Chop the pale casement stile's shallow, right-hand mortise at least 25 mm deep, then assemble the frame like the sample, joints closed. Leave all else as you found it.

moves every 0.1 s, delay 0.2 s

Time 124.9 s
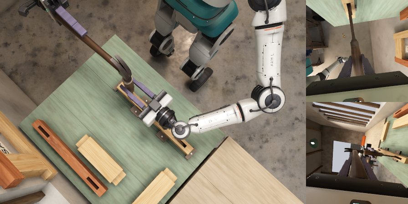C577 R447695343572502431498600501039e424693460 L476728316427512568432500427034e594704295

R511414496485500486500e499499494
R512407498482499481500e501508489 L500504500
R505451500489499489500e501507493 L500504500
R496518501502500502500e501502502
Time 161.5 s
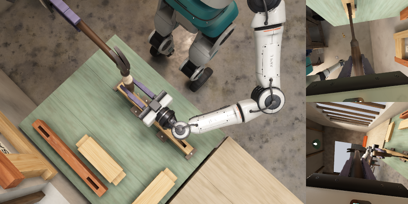C577 R447676343572503431497600502034e421680461 L476728316427512568432500427034e594705294

R500498500496500496500
R500498500
hold
hold
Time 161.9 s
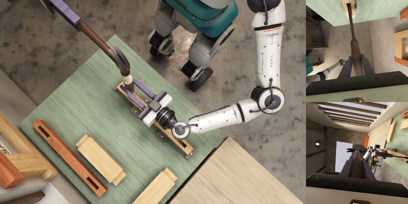C577 R447676343572501430499600501034e421680462 L476728316427512568432500427034e594705294

R500498500497500497500
R507478498490499489500
R517443494478499477500
R517447495479499478500
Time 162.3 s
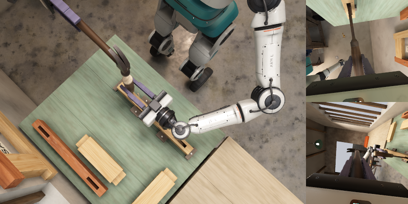C577 R447675343572499430501600499034e421680462 L476728316427512568432500427034e594705294

R505492500493499492500
R493560502511500511500e499490507
R482627506526501527500e498485508 L500505500
R482615507523501524500e500496504
